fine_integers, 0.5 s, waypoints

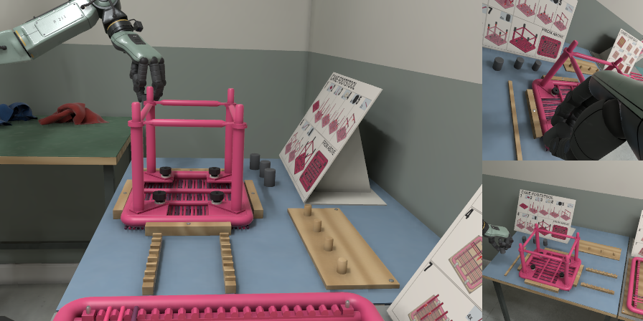R 568 112 204, 0 1 -100, 80 -60 0, 16, tips 19 37 148, 32 71 150, 7 74 150, -13 51 67. Base. Camera 794 -1097 372, 2 96 -27, 100 -1 3
56762,11152,20381,-28051,-14040,-123,1632,1861,3715,14804,3166,7149,15020,742,7365,14953,-1343,5129,6723,0,0,0

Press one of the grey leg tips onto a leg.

57991,3767,29374,-28093,-14038,-38,40,2456,7340,13315,2775,5170,14206,689,5668,14155,-1339,5108,6769,5,0,3
